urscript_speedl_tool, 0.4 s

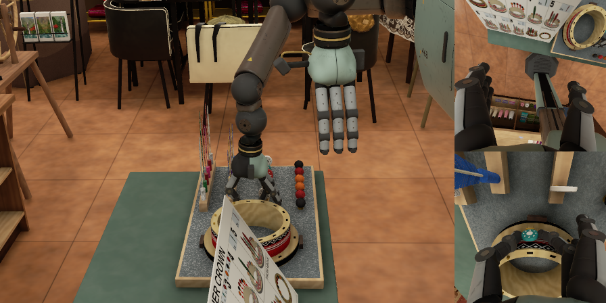R 12 867 1419, -6 100 0, 100 6 3, 24, tips 0 -22 144, 23 81 144, 0 19 146, -23 81 144. L 155 469 1012, 0 100 0, -5 0 100, 126, tips 0 76 145, 23 -74 147, 0 -74 147, -23 -74 147. Base. Camera 1727, -2 45 89, 100 5 0

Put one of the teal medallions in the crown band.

speedl(in_tool([0.000, 0.000, 0.017, 0.00, 0.00, 0.00]), a=5) # right
rq_move(237) # right
set_thumb([0.000, 0.000, 0.000]) # right
set_index([0.000, 0.000, 0.000]) # right
set_middle([0.000, 0.000, 0.000]) # right
set_ring([0.000, 0.000, 0.000]) # right
speedl(in_tool([0.000, 0.000, 0.000, 0.00, 0.00, 0.00]), a=5) # left
rq_move(0) # left
set_thumb([0.000, 0.000, 0.000]) # left
set_index([0.000, 0.000, 0.000]) # left
set_middle([0.000, 0.000, 0.000]) # left
set_ring([0.000, 0.000, 0.000]) # left
set_base([0.000, 0.000, 0.000])
